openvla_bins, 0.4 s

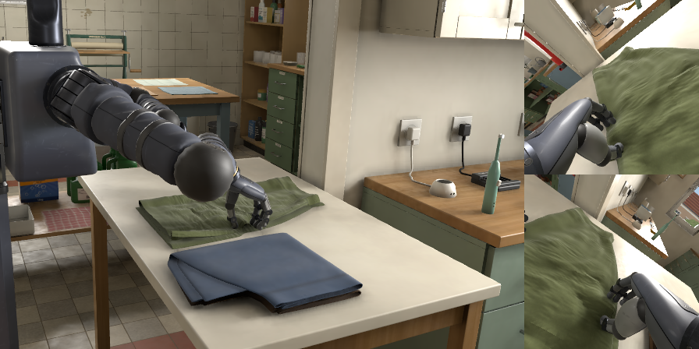R -42 112 1347, -7 93 36, 88 -11 45, 34, tips 15 24 124, 21 73 126, 4 73 126, -13 73 122, -27 75 110. L -150 48 1545, -2 96 27, -85 13 -51, 37, tips 15 -21 124, 21 -73 126, 4 -75 126, -12 -73 122, -28 -75 109. Base. Camera 502, 5 -96 -28

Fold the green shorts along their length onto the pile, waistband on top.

125 128 127 128 128 128 15 129 147 124 127 119 125 128 123 126 128 123 128 128 124 128 125 128 126 128 128 128 15 129 110 124 128 137 126 128 132 126 128 131 128 128 131 128 128 128 128
